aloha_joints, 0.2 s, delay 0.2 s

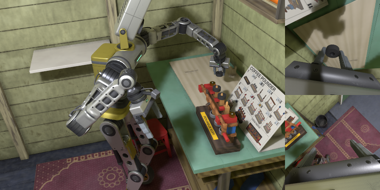R joints 151 98 -107 112 -88 109 -165, 336 -471 422, 42 0 -91, 0 -100 0, 110. L joints 93 53 -106 89 -105 88 -55, 490 372 176, 2 34 -94, -100 5 0, 43. Torso joints 461. Base. Camera 623 -1301 1162, -30 77 -57, 95 32 -7
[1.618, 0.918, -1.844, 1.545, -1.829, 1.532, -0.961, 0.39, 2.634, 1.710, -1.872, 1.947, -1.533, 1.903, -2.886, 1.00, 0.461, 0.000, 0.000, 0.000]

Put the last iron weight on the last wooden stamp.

[1.656, 0.665, -1.786, 1.417, -1.805, 1.554, -1.159, 0.30, 2.634, 1.711, -1.871, 1.947, -1.533, 1.903, -2.887, 1.00, 0.461, 0.000, 0.000, 0.000]
